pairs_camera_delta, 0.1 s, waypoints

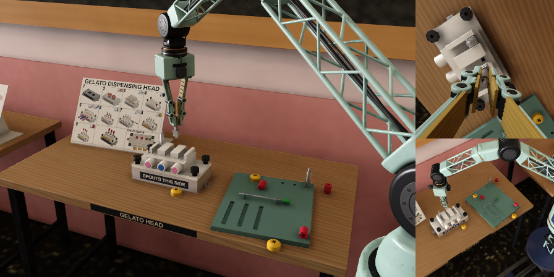R -117 -72 1496, -1 92 39, 87 -19 46, 12. Base. Camera 765, 2 -92 -40

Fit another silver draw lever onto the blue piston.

position x=-8 y=+14 z=+9 rotation rx=+0.4 ry=+0.0 rz=+1.2 grip=-5 | base forward=+0 left=+0 turn_left=+0.0
